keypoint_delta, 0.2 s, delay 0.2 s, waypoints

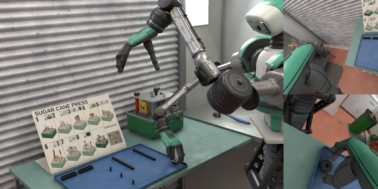R 125 711 1451, 1 100 -1, 53 -1 -85, 40, tips 15 19 124, 24 75 125, 6 75 125, -10 40 66, -21 40 59. L -17 213 1112, 0 100 0, 100 0 -7, 96, tips 15 12 123, 21 -106 124, 4 -106 125, -13 -107 122, -28 -104 102. Base. Camera 739, -1 26 96, 100 4 0

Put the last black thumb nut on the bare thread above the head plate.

R501507499503500492491501511t500505500i500494500m500494500r500500500l501500498 L500500500500500500500500501 B500500500
